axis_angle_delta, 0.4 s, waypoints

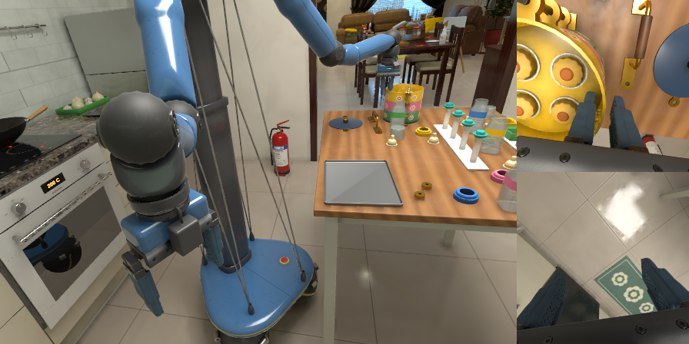R 491 -525 201, 0 0 -100, 0 100 0, 94. L 269 731 130, 0 0 -100, -88 -48 0, 22. Base. Camera 787 -650 519, -63 61 -48, 73 67 -10

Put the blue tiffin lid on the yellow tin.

right position: 0.0 0.0 0.0
left position: -0.5 -0.5 3.9; rotation: 0.03 -0.01 -1.00 3.4; gripper: 4.0
base: 0.0 0.0 0.0
